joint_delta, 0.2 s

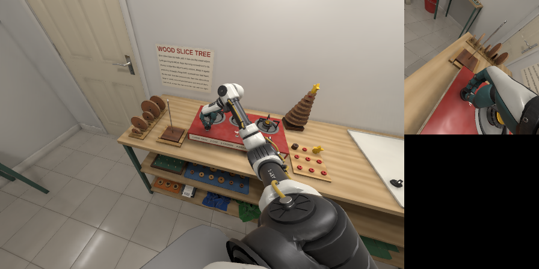R joints 38 43 83 66 -92 -40, 538 -431 121, 0 0 -100, 74 67 0, 6, tips 15 36 124, 23 57 125, 6 56 125, -10 43 56, -22 41 51. Torso joints 308. Base. Head -36 41. Camera 91 -54 611, 57 -43 -70, -58 -81 3

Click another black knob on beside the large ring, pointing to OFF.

R497496494499503491494t501526489i498486494m499486493r500500500l501499501 B500500500
